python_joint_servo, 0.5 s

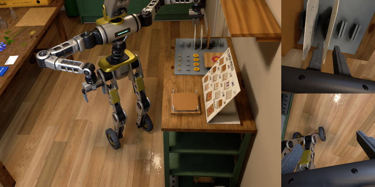R joints 92 89 -100 131 -95 85 -137, 300 -340 124, 0 0 -100, 0 -100 0, 110. L joints 89 129 -83 95 91 -96 -74, 106 643 194, 0 0 -100, -64 -77 0, 20. Torso joints 461. Base. Camera 1561 -718 1253, -65 36 -67, 54 84 -8
right.servo_j([1.611, 1.552, -1.738, 2.292, -1.653, 1.475, -2.396])
right.gripper.move(0.110)
left.servo_j([1.551, 2.248, -1.442, 1.654, 1.592, -1.680, -1.291])
left.gripper.move(0.020)
torso.move(0.461)
base.move(0.000, 0.000, 0.000)

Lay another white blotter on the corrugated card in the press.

left.servo_j([1.565, 2.250, -1.533, 1.687, 1.579, -1.601, -1.260])
